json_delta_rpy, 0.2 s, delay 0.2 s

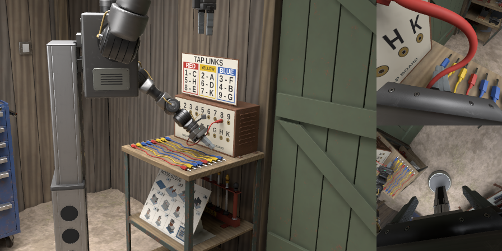R 379 -77 1444, 0 0 -100, 0 -100 0, 110. L 550 402 856, 65 -41 -64, -60 -79 -10, 0. Base. Camera 0 -1576 1510, 20 94 -26, 98 -21 2

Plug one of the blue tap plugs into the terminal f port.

{"left": {"position": {"x": 0.7, "y": 0.0, "z": -0.3}}}
